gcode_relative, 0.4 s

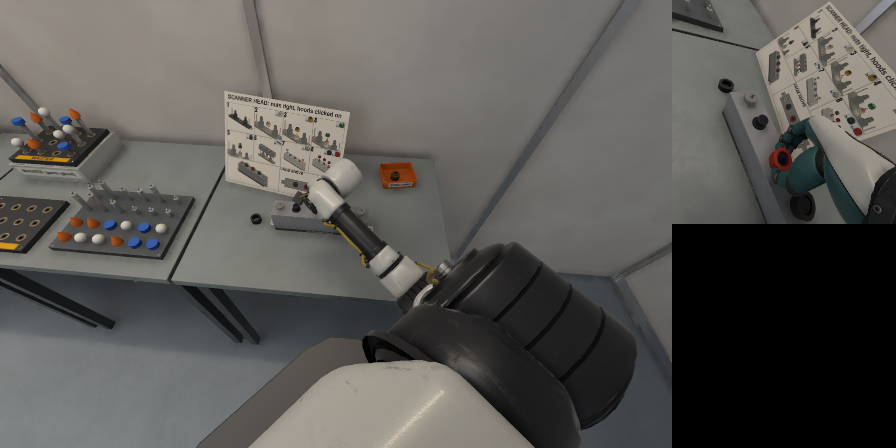R 479 -368 915, 0 -1 -100, 98 -21 0, 25, tips 15 26 124, 25 66 126, 6 66 125, -10 42 56, -22 42 51. Base. Head -41 53. Camera 47 -53 1539, 45 -40 -80, -66 -75 0

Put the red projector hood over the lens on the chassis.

G91 G1 X0.5 Y0.4 Z0.8 A0.0 B0.0 C0.0 S10.4
M100 (thumb) -0.2 -6.5 3.4
M100 (index) 0.4 3.9 1.5
M100 (middle) 0.1 3.0 1.6
